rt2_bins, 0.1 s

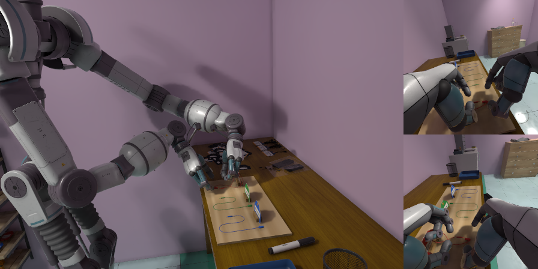R 562 56 38, 57 9 -82, -2 -99 -12, 36, tips 23 20 141, 23 98 147, 9 54 93. L 617 72 37, -34 -27 -90, -30 94 -17, 5, tips 24 -40 133, 26 -77 135, 9 -54 93. Base. Camera 622 -949 535, -8 96 -28, 99 6 -8

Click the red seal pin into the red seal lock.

0 129 128 127 127 130 128 198 128 131 128 128 125 127 128 128 128 128 128 128 126 128 127 244 128 128 128 128 128 128 128 128 128 128 128 128
